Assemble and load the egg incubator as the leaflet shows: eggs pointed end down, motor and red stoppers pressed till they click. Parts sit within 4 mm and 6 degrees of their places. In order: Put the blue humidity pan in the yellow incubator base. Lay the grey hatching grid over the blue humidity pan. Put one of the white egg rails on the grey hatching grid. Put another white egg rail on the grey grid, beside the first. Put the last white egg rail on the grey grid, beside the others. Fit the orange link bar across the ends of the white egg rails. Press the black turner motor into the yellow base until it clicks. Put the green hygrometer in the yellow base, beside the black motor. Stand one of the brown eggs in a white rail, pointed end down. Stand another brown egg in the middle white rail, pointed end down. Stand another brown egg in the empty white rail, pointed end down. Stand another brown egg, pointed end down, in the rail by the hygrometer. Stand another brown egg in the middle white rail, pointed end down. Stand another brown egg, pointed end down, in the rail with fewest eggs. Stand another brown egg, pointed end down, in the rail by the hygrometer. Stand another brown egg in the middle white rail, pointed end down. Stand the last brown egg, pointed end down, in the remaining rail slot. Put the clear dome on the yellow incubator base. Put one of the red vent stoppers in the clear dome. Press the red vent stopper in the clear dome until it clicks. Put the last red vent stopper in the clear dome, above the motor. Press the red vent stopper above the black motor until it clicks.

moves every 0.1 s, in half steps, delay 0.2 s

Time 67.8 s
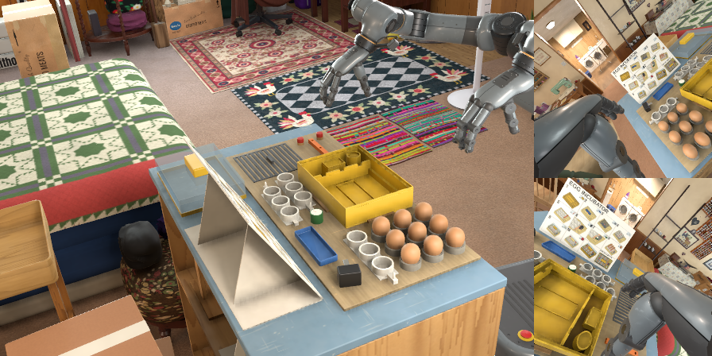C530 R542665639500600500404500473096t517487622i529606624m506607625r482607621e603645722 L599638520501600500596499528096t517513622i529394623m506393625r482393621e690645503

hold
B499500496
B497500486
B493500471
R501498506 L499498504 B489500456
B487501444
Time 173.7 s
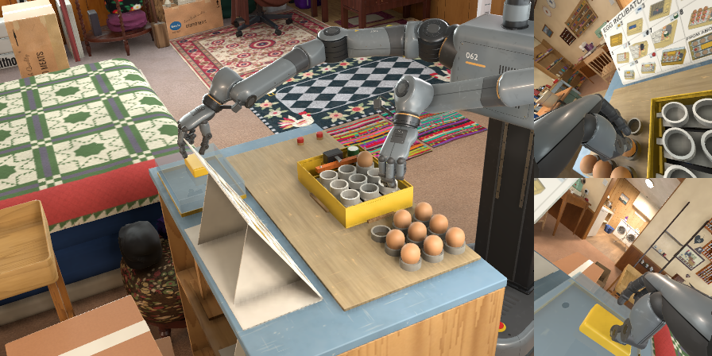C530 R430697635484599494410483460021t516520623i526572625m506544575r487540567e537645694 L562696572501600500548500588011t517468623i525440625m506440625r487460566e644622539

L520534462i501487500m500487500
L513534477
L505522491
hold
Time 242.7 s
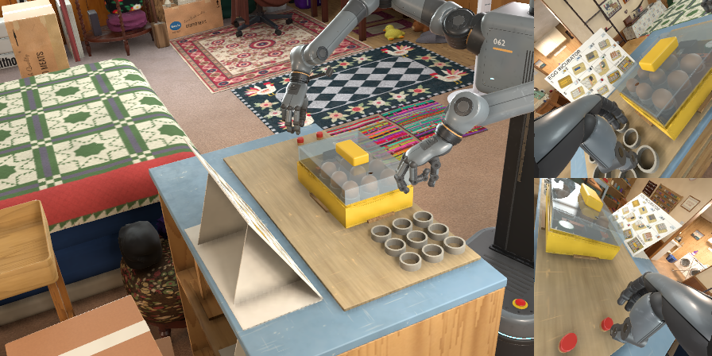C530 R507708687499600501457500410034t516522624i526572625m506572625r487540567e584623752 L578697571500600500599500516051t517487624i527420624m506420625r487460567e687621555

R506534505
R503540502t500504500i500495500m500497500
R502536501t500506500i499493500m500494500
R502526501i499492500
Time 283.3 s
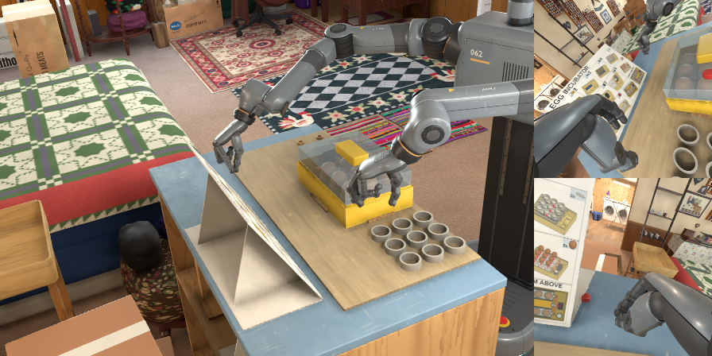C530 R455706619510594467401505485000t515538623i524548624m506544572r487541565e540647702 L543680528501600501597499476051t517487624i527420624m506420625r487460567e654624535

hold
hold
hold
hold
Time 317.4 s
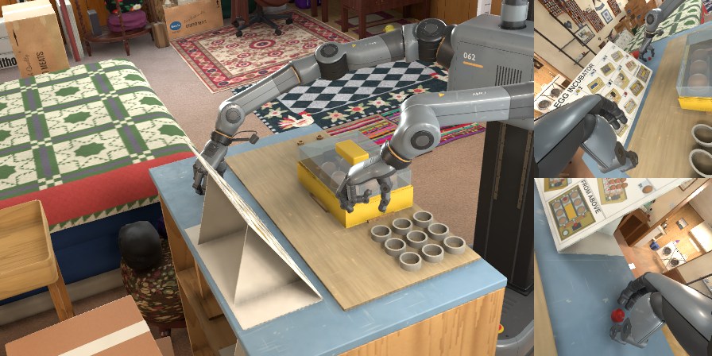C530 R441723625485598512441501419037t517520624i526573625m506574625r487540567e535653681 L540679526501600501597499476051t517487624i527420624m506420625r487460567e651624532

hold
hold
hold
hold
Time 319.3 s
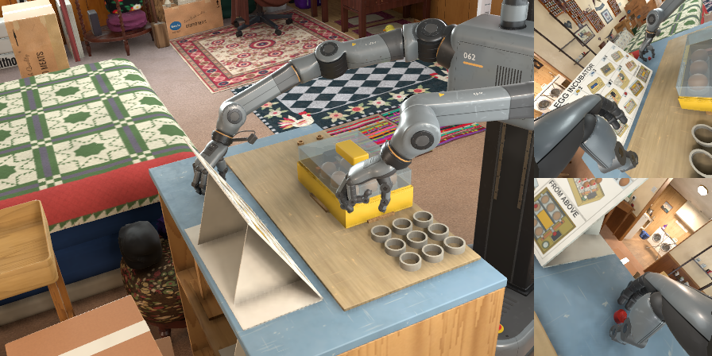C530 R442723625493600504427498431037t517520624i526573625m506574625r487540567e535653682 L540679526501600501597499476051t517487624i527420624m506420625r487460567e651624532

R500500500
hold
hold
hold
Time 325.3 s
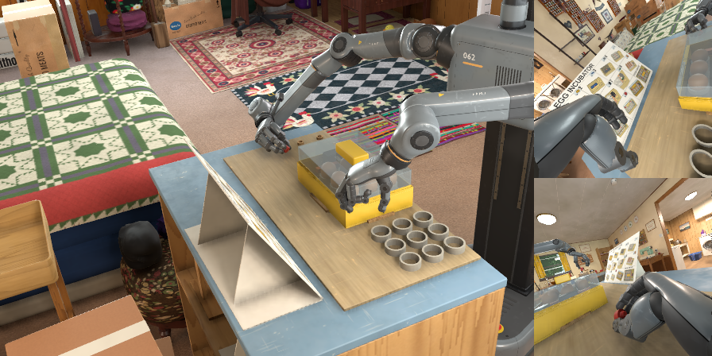C530 R495717670564544436445468423014t517531623i525561624m506561625r486543557e550661721 L540679526501600501597499476051t517487624i527420624m506420625r487460567e651624532

hold
R500504500
R500506500
R501508498
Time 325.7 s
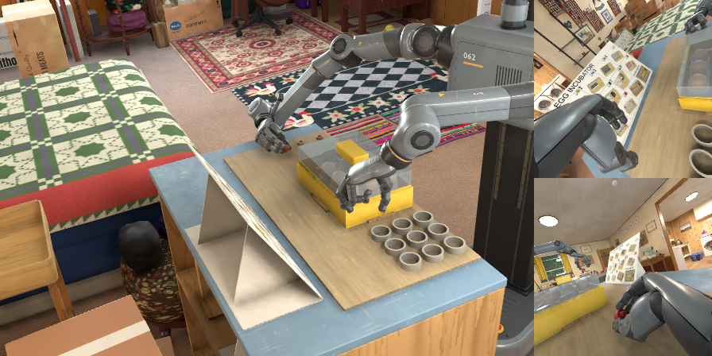C530 R495717670564544437445468423014t517531624i525561624m506561625r486543557e550661721 L540679526501600501597499476051t517487624i527420624m506420625r487460567e651624532

R500508500
R500508500
R500508500
R501508498
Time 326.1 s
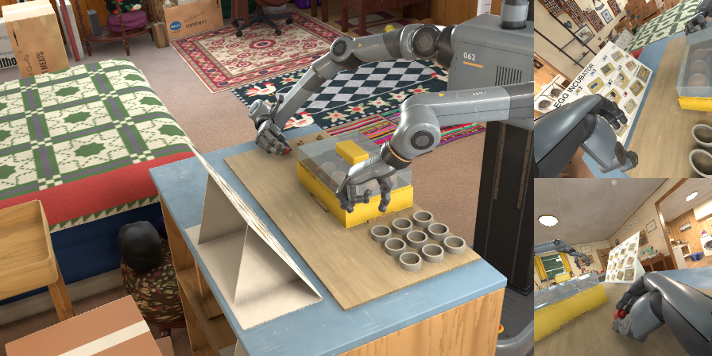C530 R495719670564544437445468423014t517531624i525561624m506561625r486543557e550663720 L540679526501600501597499476051t517487624i527420624m506420625r487460567e651624532

R501508498
R500508500501500498500
R500506500
R502506501
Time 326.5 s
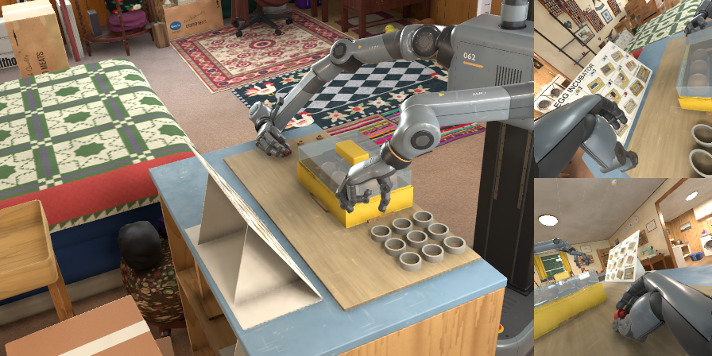C530 R495721670564543437445469423014t517531624i525561624m506561625r486543557e550664719 L540679526501600501597499476051t517487624i527420624m506420625r487460567e651624532

R500500500
hold
hold
hold
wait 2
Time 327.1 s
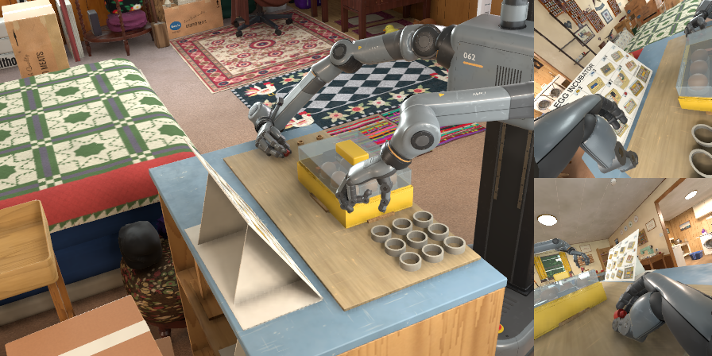C530 R495721670564543437445469423014t517531624i525561625m506561625r486543557e550664719 L540679526501600501597499476051t517487624i527420624m506420625r487460567e651624532

R502500501t500506498i500496499m500496498
Rt500501500i500499500m500499500
Rt500499500i500501500m500501500
Rt500498500i500502500m500502500
Rt500498500i500502500m500502500
Rt500497500i500503500m500502500
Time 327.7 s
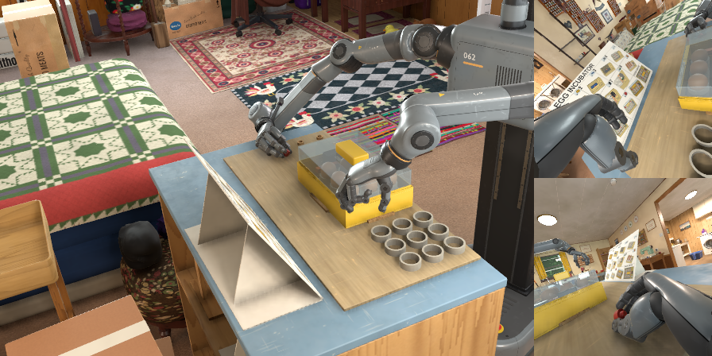C530 R495721670564543437445469423017t518530624i525563625m506563625r486543557e550664720 L540679526501600501597499476051t517487624i527420624m506420625r487460567e651624532

Rt499494500i500505500m500505500r500499503
Rt499494500i500504500r500499505
Rt499494500m500503500r500499505
Rt498494501r500499505
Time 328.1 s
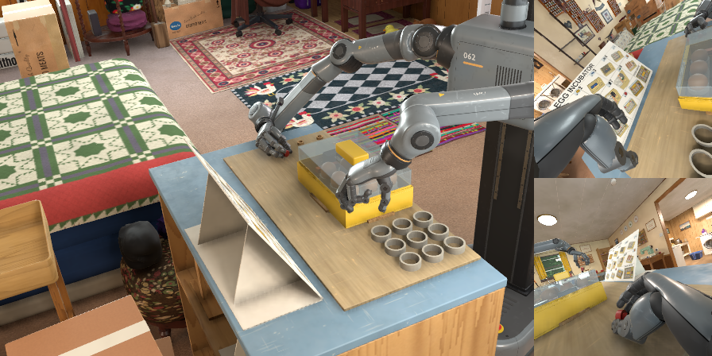C530 R495721670564543437445469423023t518528623i525568625m506568625r487542559e550664720 L540679526501600501597499476051t517487624i527420624m506420625r487460567e651624532

Rr500499505
Rt498494501r500500502
Rr500500503
Rr500500503
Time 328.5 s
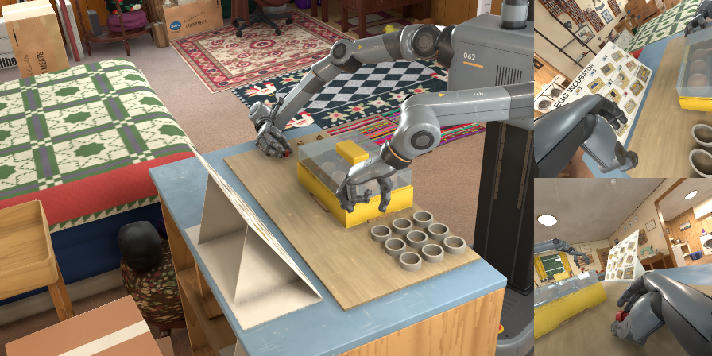C530 R495720670564544437445469423026t518525623i525568625m506568625r487541565e550664720 L540679526501600501597499476051t517487624i527420624m506420625r487460567e651624532

hold
Rt498490500i500504500m500504500r500499503
R501498498t497487500i501507500m500507500
R501494498t497486500r500499502
R502488501t497487500r500500501
R502482501t498489500i500502500m500502500r500500499
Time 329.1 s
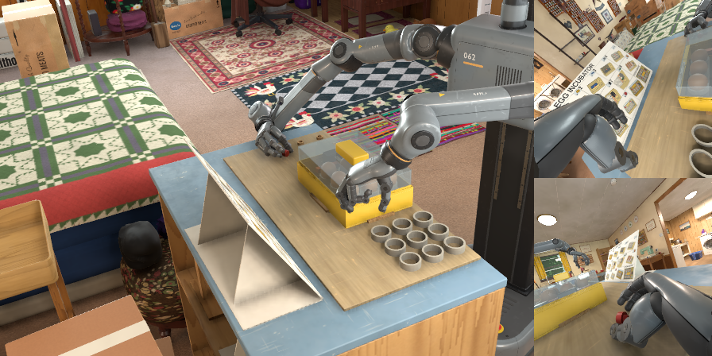C530 R495720670564544437445469423039t517519623i526574625m506574625r487540568e550663720 L540679525501600501597499476051t517487624i527420624m506420625r487460567e651624532

R502474501503500502500t499488499i501507500m500507500
R501470498513500510500t501499500r500500498
R501476496525498520500t502503501
R502484497534498527500t502506501
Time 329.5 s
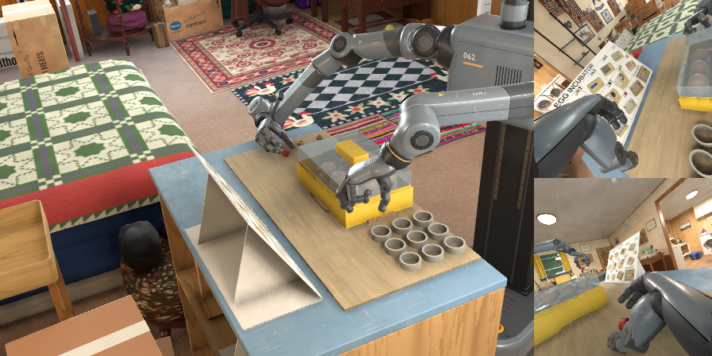C530 R495715670563548439446471421058t515506623i527580625m506580625r487540567e551656723 L540679526501600501597499476051t517487624i527420624m506420625r487460567e651624532

R504490495538498530500t501504500
R504490495539498531500
R504492495538496530500
R504492495536494529500
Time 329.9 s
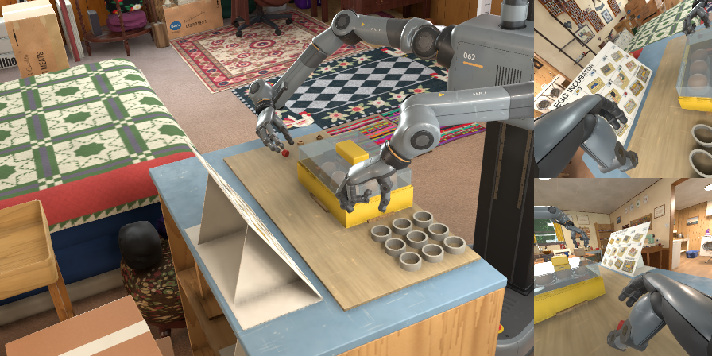C530 R495714670551575457452483414054t517512624i527582625m506582625r487540567e553639728 L540679526501600501597499476051t517487624i527420624m506420625r487460567e651624532

R502494494529488528500
R501496496520480526500
R502498497508466522500
R502498497501458518500
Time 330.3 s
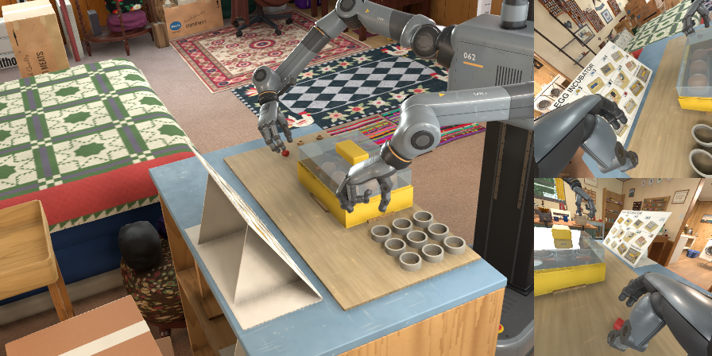C530 R495713670536591479463493407054t517512623i527582625m506582625r487540567e556630729 L540679525501600501597499476051t517487624i527420624m506420625r487460567e651624532

R502500497499454517500
R502498497499454517500
R504498498498454516500
R502498497499454514500
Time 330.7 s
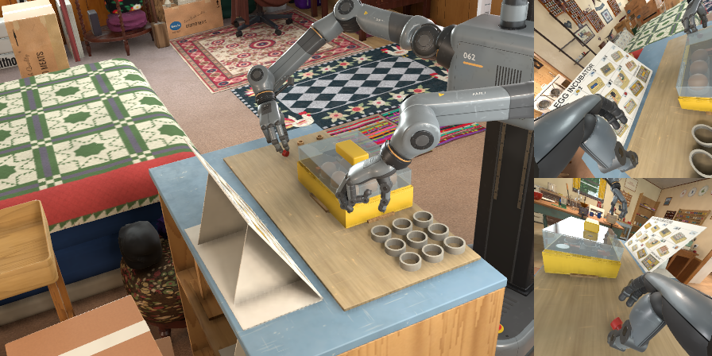C530 R495713669528595490497491400054t517512623i527582625m506582625r487540567e553635727 L540679526501600501597499476051t517487624i527420624m506420625r487460567e651624532

R502500497500454516500
R502500497499456517500
R504498498498456516500
R504498498498454516500
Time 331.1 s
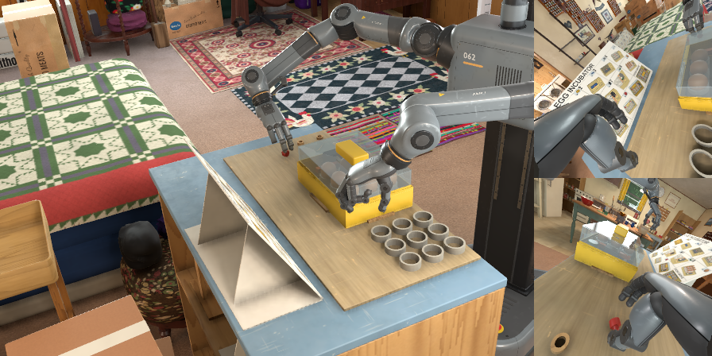C530 R496713669518598497532492406054t517512623i527582625m506582625r487540567e550639724 L540679526501600501597499476051t517487624i527420624m506420625r487460567e651624532

R503500500499454517500
R503500500499456517500
R503498500500458516500
R502498497498466512500
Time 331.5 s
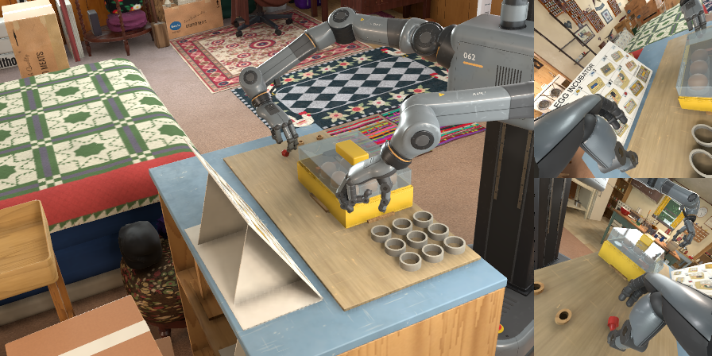C530 R496713669506600500562496422054t517512623i527582625m506582625r487540567e548640721 L540679526501600501597499476051t517487624i527420624m506420625r487460567e651624532

R501500498501482506500
R500500500500494503500
hold
hold
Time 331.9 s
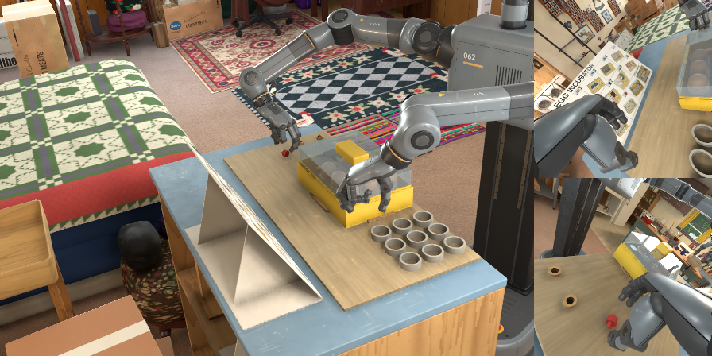C530 R496713669500600501574500433054t517512623i527582625m506582625r487540567e547641720 L540679525501600501597499476051t517487624i527420624m506420625r487460567e651624532

hold
R494510508501498498500
R486522514501496498500
R486526514500496500500
R488524511500496500500
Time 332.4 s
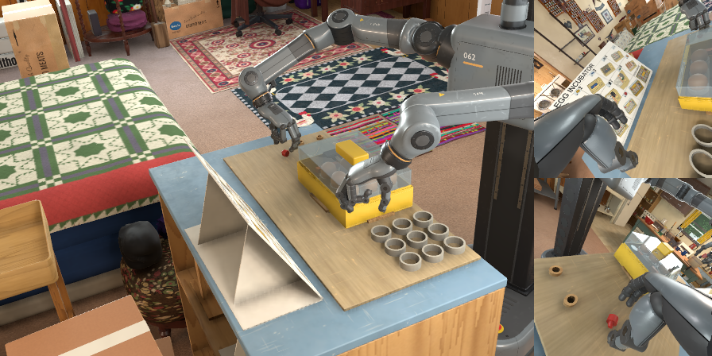C530 R495714670501600501575500434054t517512623i527582625m506582625r487540567e546643719 L540679526501600501597499476051t517487624i527420624m506420625r487460567e651624532

R494520508
R496516502
R495508503
R495500503
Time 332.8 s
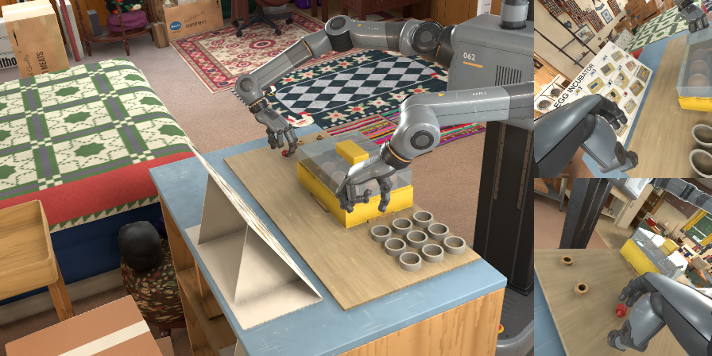C530 R493719672501600501577500436054t517512623i527582625m506582625r487540567e545646717 L540679526501600501597499476051t517487624i527420624m506420625r487460567e651624532

R495496506
R495496506
R495496503
R495496503
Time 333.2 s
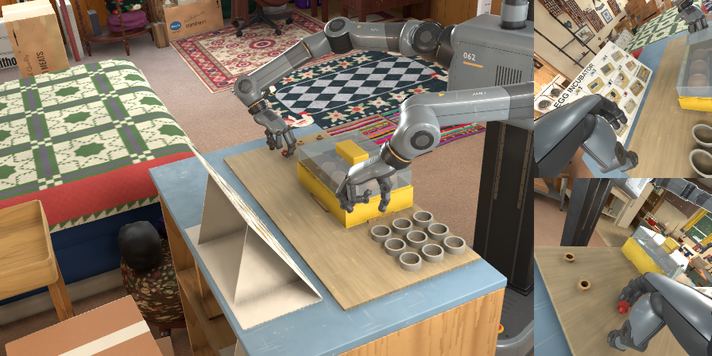C530 R491720673501600501577500436054t517512623i527582625m506582625r487540567e545646717 L540679526501600501597499476051t517487624i527420624m506420625r487460567e651624532

R493496505
R493496505
R496496505
R496496505
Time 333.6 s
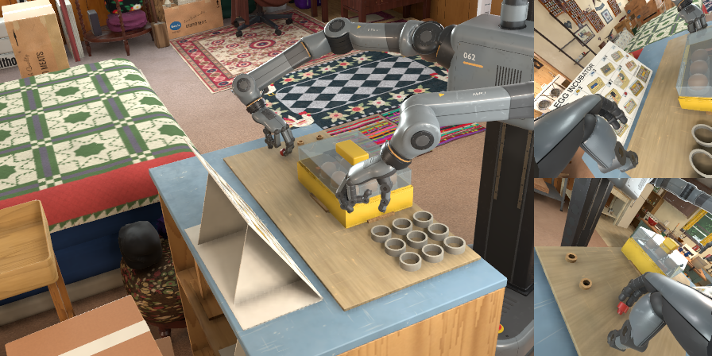C530 R490719674501600501577500436054t517512623i527582625m506582625r487540567e544647716 L540679526501600501597499476051t517487624i527420624m506420625r487460567e651624532

hold
hold
R500500500
hold
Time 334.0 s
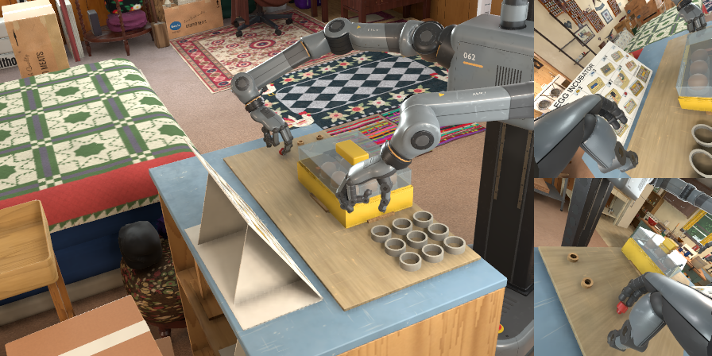C530 R489718675501600501577500436054t517512623i527582625m506582625r487540567e544647716 L540679526501600501597499476051t517487624i527420624m506420625r487460567e651624532

hold
R504494495
R508488493
R509476492
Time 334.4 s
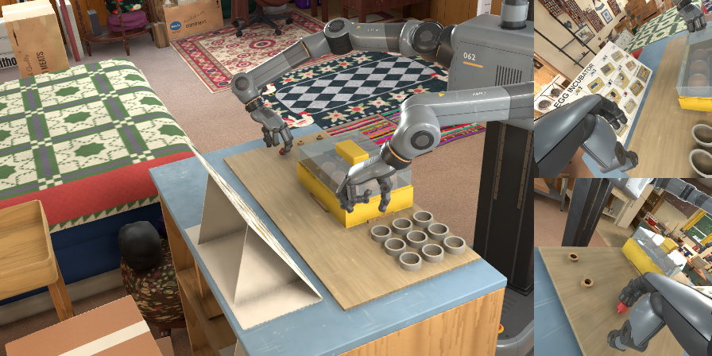C530 R489718675501600501577500436054t517512623i527582625m506582625r487540567e544646716 L540679526501600501597499476051t517487624i527420624m506420625r487460567e651624532

R510468490500504500500t500503500i500497500m500497500
R509474492500522500500t500505500i500495500m500494500
R507488495500540500500
R504496498500550500500t500504500i500495500m500494500
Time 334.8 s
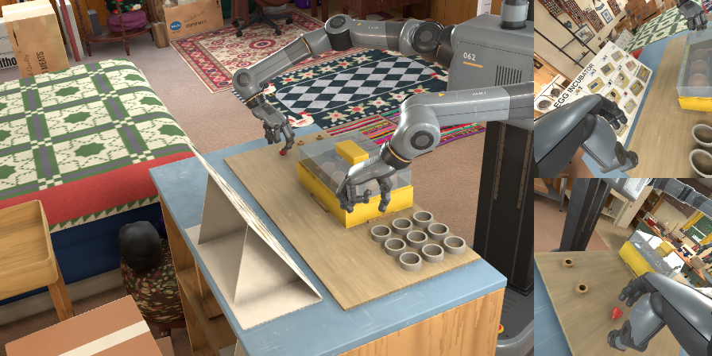C530 R491713673501600501575500433051t517513623i527581625m506581625r487540567e546642719 L540679525501600501597499476051t517487624i527420624m506420625r487460567e651624532

R504498498500554500500t500504500i499495500m500495500
R502498497500556500500
R504500495499554502500t500504500
R504500498499554502500i500497500m500498499
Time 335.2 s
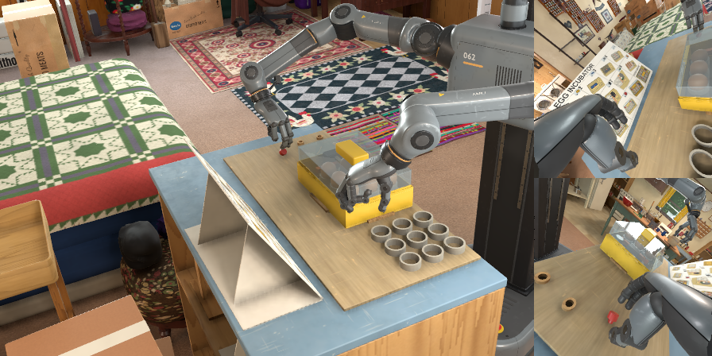C530 R492712672501600502545501411039t517518624i526574625m506573625r487540567e552634726 L540679526501600501597499476051t517487624i527420624m506420625r487460567e651624532

R504500498500556500500t500501500i500499500m500500499
R504500498500556500500t500501500
R504500498499554502500i500501500m500501500
R504500498500554503500
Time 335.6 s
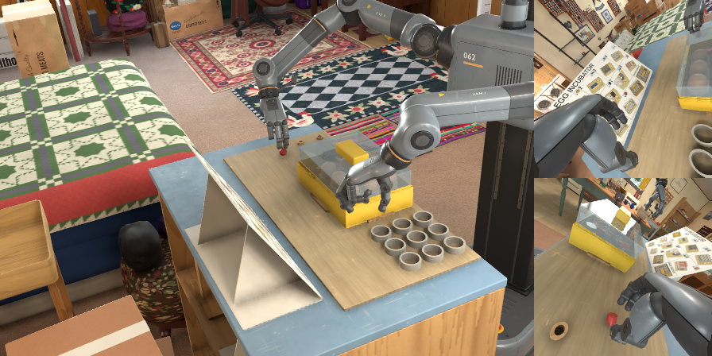C530 R493712671501600502505502400035t517521624i526572625m506572624r487540567e558624729 L540679526501600501597499476051t517487624i527420624m506420625r487460567e651624532

R504500498502554501500
R505500497500554500500
R505500497499554502500e523472503
R504500498502552504500
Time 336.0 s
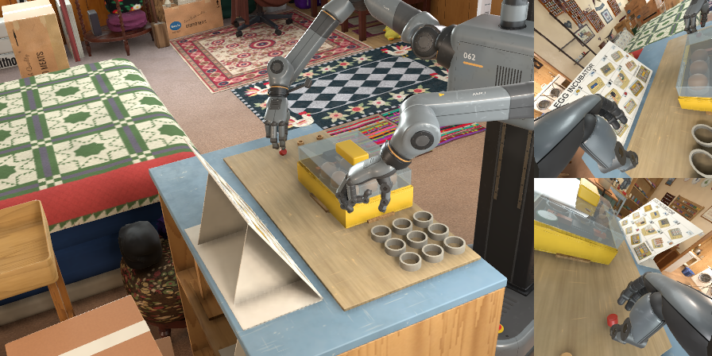C530 R494712671501600502465502406035t517521624i526573625m506572624r487540567e564614729 L540679526501600501597499476051t517487624i527420624m506420625r487460567e651624532

R502500497504546508500
R502504497510532516500
R504504495517518526500
R504504495522510530500
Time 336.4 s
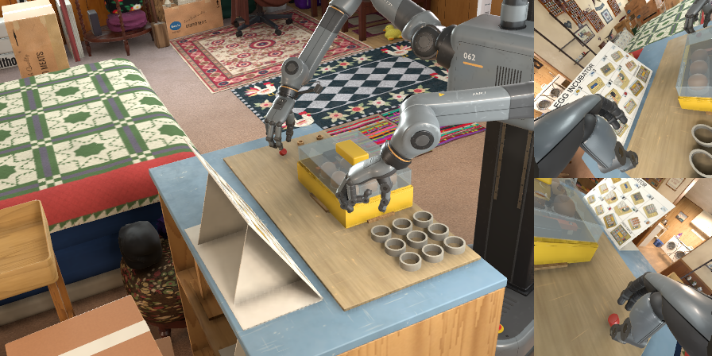C530 R494712671497600504433501425035t517521624i526573625m506572624r487540567e567608728 L540679526501600501597499476051t517487624i527420624m506420625r487460567e651624532

R505506494522508530500
R505508497522510530500
R505506497522510530500
R504506498522510530500
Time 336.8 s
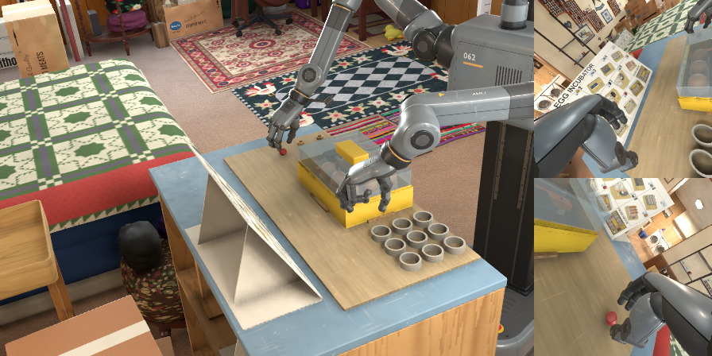C530 R494713670477595520427497431035t517521624i526573625m506572624r487540567e565603720 L540679526501600501597499476051t517487624i527420624m506420625r487460567e651624532

R502508497522510530500
R502510497522508530500e469542504
R502510497520508529500e469558514
R501506498520510526500e471552505
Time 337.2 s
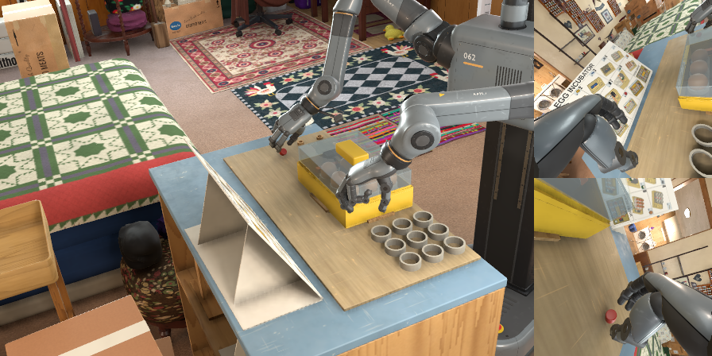C530 R495714670459583537424491436035t517521624i526573625m506572624r487540567e559607718 L540679525501600501597499476051t517487624i527420624m506420625r487460567e651624532

R500504503517510524500
R503504500514506518500
hold
hold
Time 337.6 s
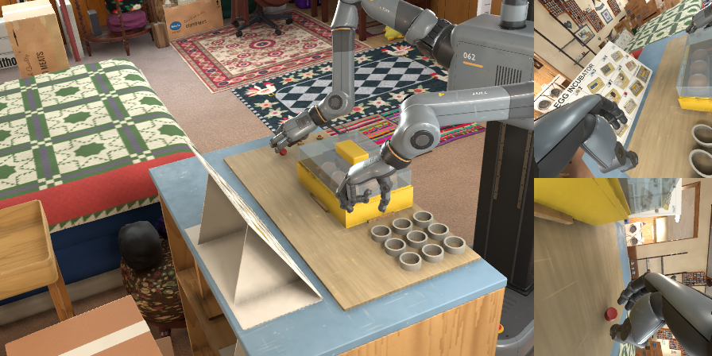C530 R494715671448568551422485440035t517521624i526573625m506572624r487540567e553614714 L540679526501600500597499476051t517487624i527420624m506420625r487460567e651624532

R500500500
hold
hold
R501502498
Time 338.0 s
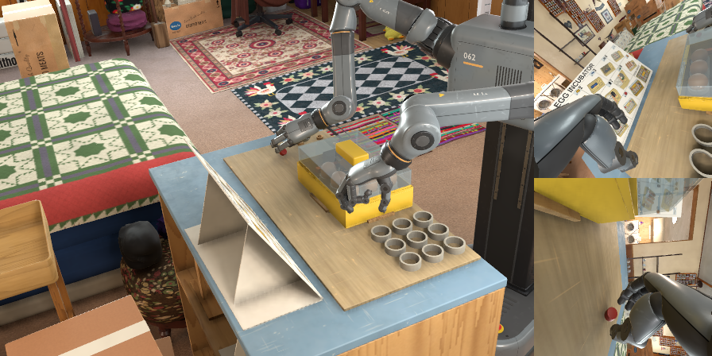C530 R495715670447567552422485440035t517521624i526573625m506572624r487540567e553613712 L540679526501600500597499476051t517487624i527420624m506420625r487460567e651624532

R501506498500502503500
R500510500502504504500
R498510499502502504500
R500510497500502503500
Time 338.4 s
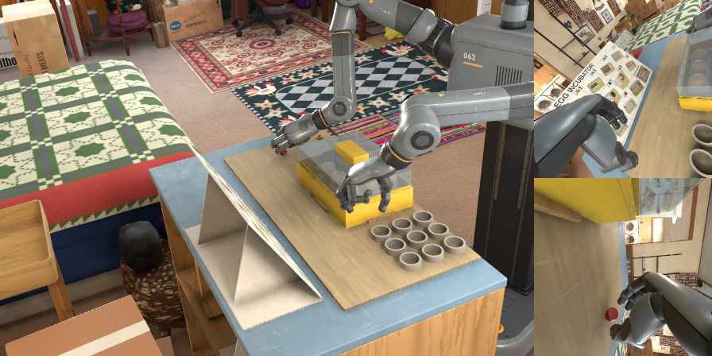C530 R495716670446566553421484440035t517521624i526573625m506572624r487540567e551613709 L540679526501600501597499476051t517487624i527420624m506420625r487460567e651624532

R502510497
R501508498
R500506500500500503500
R500506500
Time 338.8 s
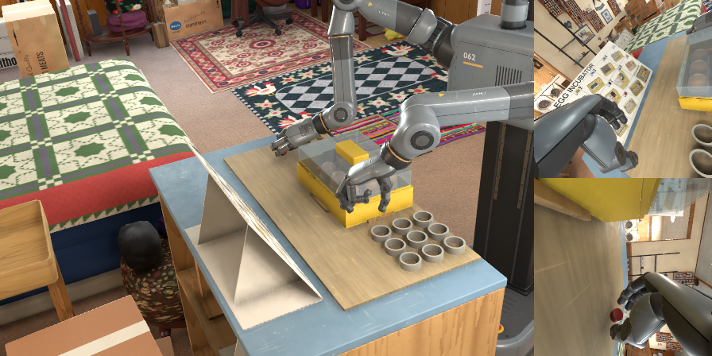C530 R495718670446565554421483441035t517521624i526573625m506572624r487540567e550614705 L540679526501600501597499476051t517487624i527420624m506420625r487460567e651624532

R500508500500500500500
hold
R500500500
Rt501500500
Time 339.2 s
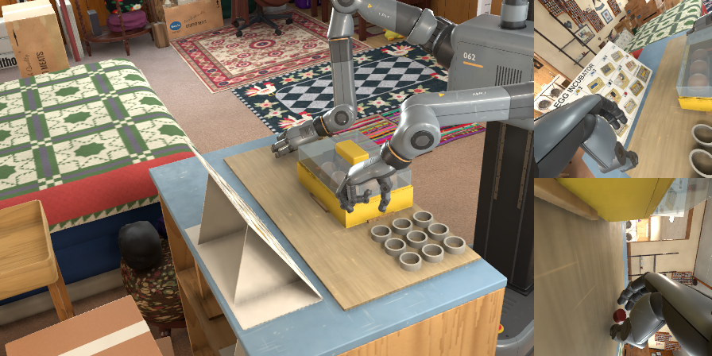C530 R495720670445564554421482441035t516521623i526573625m506572624r487540567e549614703 L540679525501600501597499476051t517487624i527420624m506420625r487460567e651624532

hold
Rt501500500
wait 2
R499500502t501502500i500497499m500498500
R498500503i500498500m500499500
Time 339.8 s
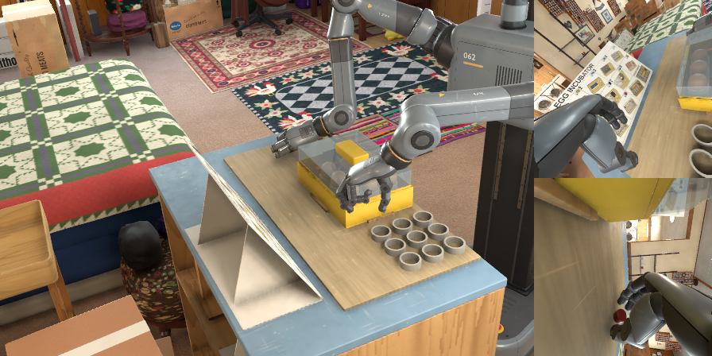C530 R495719670446564554421482441035t516521623i526573625m506572624r487540567e549614704 L540679526501600501597499476051t517487624i527420624m506420625r487460567e651624532

Rt501506499i500497499m500498499r500501499
Rt501510498i500495499m500496499r500500497
Rt501512498i500494499m500495499
Rr500500497
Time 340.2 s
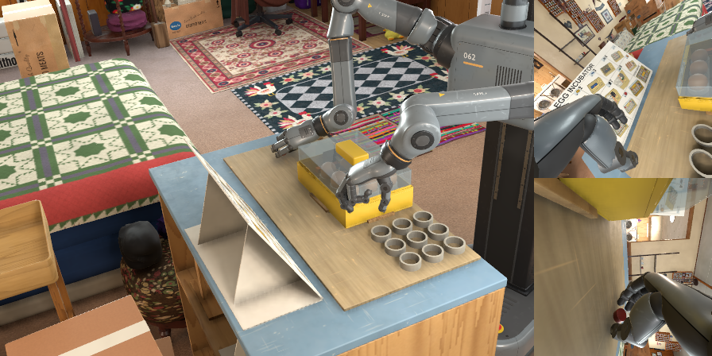C530 R494719670446564554421482441027t517526623i526569624m506570624r487540566e549614704 L540679526501600501597499476051t517487624i527420624m506420625r487460567e651624532

Rt499496501i500502501m500501501r500500502
Rt499493502i500503501m500498502r500500503
hold
Rm500496500
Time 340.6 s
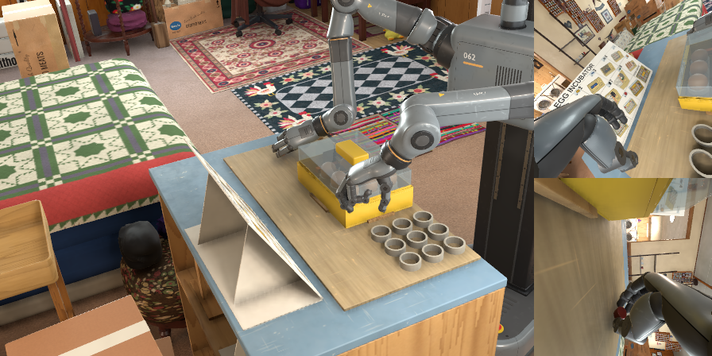C530 R494719670446564554421482441023t517528623i525568624m506568624r487540565e549614704 L540679526501600501597499476051t517487624i527420624m506420625r487460567e651624532

Rm500494500
Rm500494500
Rm500495500
Rt501504499i500498500m500499499
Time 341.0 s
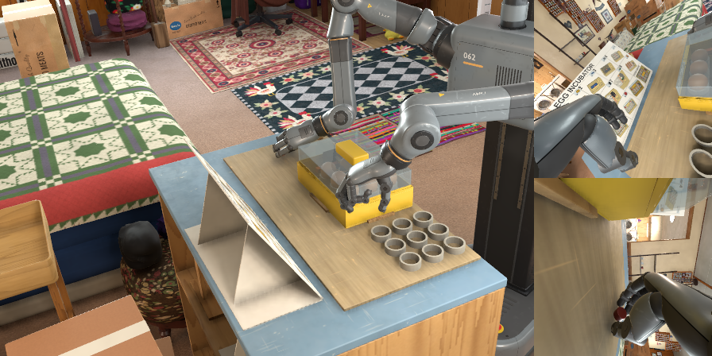C530 R494719670446564554421482441023t516525624i526569625m506561625r487540567e549614704 L540679526501600501597499476051t517487624i527420624m506420625r487460567e651624532

Rt501509498i500496499m500498498r500500498
Rt501513497i499494499m500497498r500500497
Rt501510498
Rt500503500i500499500m500498499r500500497
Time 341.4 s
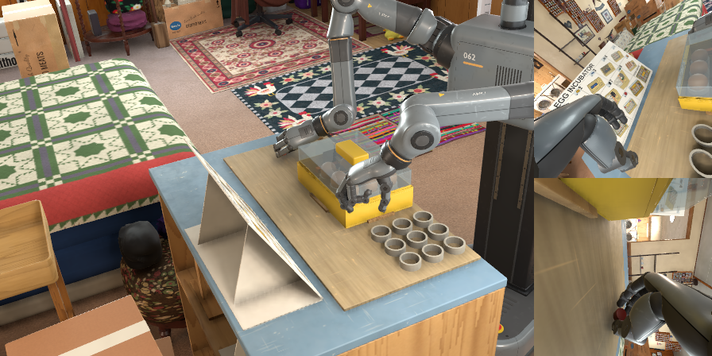C530 R494720670446564554421482441015t517531623i525565624m506560624r487540565e549614704 L540679526501600501597499476051t517487624i527420624m506420625r487460567e651624532

Rt500503500i500499500m500496499r500500497
Rt500504499i500498499
Rt500506499i500497500m500495499r500500497
Rm500495498
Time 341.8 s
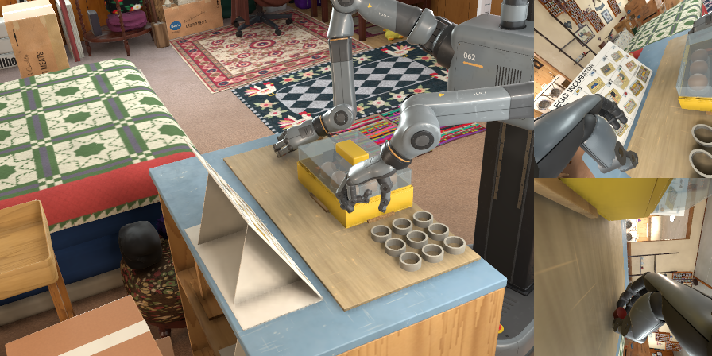C530 R494719670446564554421482441015t517531623i525565624m506560624r487540561e549614704 L540679526501600501597499476051t517487624i527420624m506420625r487460567e651624532

Ri500497500r500501497
Rm500495498
Rr500501498
R499492502
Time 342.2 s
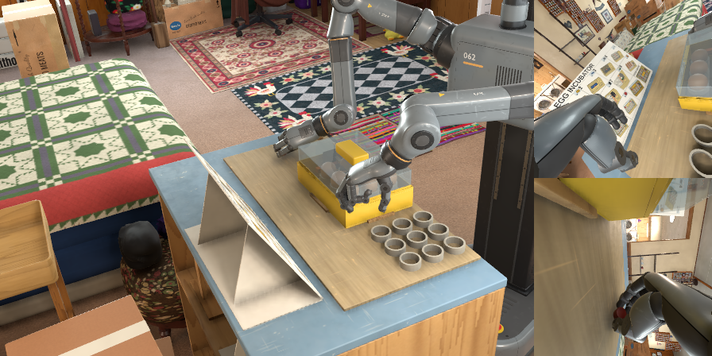C530 R494719670445564554421482441014t517531623i525564625m506559624r487541558e549614704 L540679526501600501597499476051t517487624i527420624m506420625r487460567e651624532

R499482502498500499500
R500480503496496492500r500501499
R499482504492490484500
R499488504489486481500t499507498r500501499e537510583
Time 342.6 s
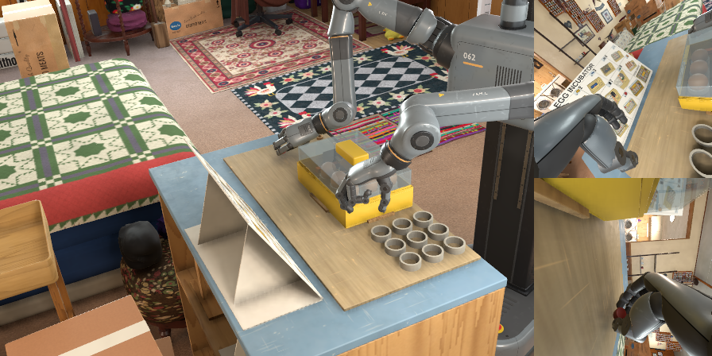C530 R494717670447566553421484441014t517531623i525564625m506559624r487541557e552614710 L540679525501600501597499476051t517487624i527420624m506420625r487460567e651624532

R500496500489486481500t500509498i500497499m500495498e530494546
R500496497488486480500t500510497i500496499m500494498
R497494498486484476500e525448491
R495490503487482474500
